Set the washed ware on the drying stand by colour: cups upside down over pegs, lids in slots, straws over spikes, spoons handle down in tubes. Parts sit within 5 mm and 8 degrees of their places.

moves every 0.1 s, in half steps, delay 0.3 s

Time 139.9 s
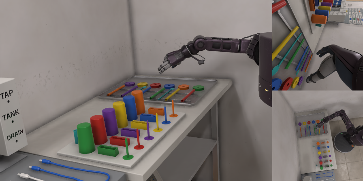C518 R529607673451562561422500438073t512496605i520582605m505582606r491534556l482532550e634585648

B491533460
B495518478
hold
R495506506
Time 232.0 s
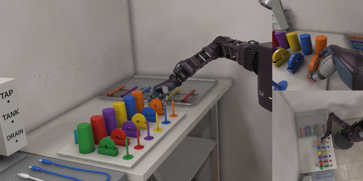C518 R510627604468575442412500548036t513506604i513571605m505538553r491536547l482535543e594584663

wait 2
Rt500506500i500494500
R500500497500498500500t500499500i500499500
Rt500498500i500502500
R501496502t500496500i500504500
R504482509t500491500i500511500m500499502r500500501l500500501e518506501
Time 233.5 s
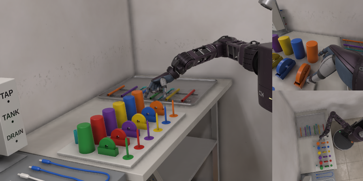C518 R509620615470578445413500548051t512496604i512582606m505536561r491533552l482533547e601584664

R494496519503500498500t500512500i500489500r500501501l500500503
R484488559508500497500r500501501
R477488589511498494500t500511500i500491500
R475492603512498493500t500510500i500491500
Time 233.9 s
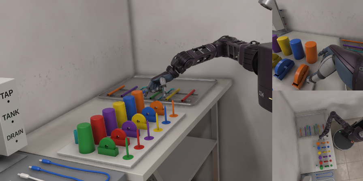C518 R509620615470578445412500548050t512497604i512582606m505537562r491533554l482533548e601584664

R474496606512500493500t500510500i500490500
R475500603514500495500t500510500i500490500
R475506603514500495500t500508500i500493500
R475508603512500493500t500503500i500495500
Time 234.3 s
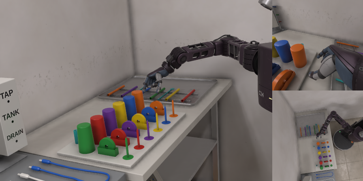C518 R505619633474583450412500547028t512512605i512567606m505537562r491534555l482533550e602583664

R475512603512500493500t500500499i500496499
R475514603514500495500t500502500i500498500
R475518603514500495500t500502500i500499500
R475522603514500495500
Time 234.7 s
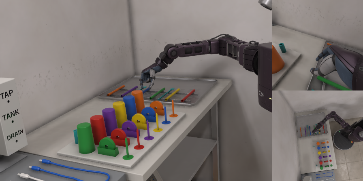C518 R500620652477587456412500547015t513520605i513559606m505537562r491534555l482533550e599583664

R475528598512500493500
R478532588512500493500
R482528570511500494500
R488522551510500497500
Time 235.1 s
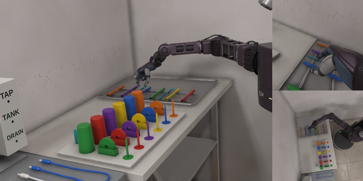C518 R495623673480591463412500547013t513521605i513557606m505537562r491534555l482533550e590583662

R493514530
hold
R501500502
hold
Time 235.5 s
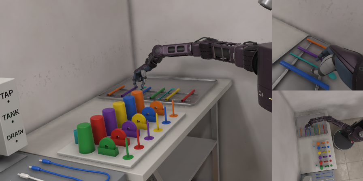C518 R491629689484594469411500546013t513522605i513557606m505537562r491534555l482533550e575584657

hold
hold
hold
R502498496
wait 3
R502510496t500505500i500494500
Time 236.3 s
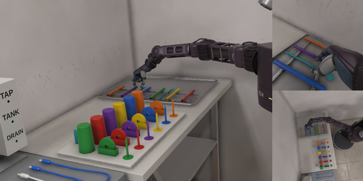C518 R491630690484594470412500547013t513522605i513557606m505537562r491534555l482533550e575584656

R502522496500502500500
R500526497t500505500i501493500
R500520497t500505500i501493500
R500512497t500505500i501493500
Rt500505500i501493499
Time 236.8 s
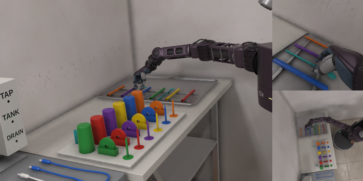C518 R491634690484594470412500547005t513526605i513551606m505537562r491534555l482533550e575585656

R500500497t500505500
Rt500503499i501495499l501500499
Rt500507497i501492497m500500498r500500498l501500498
Rm500500497
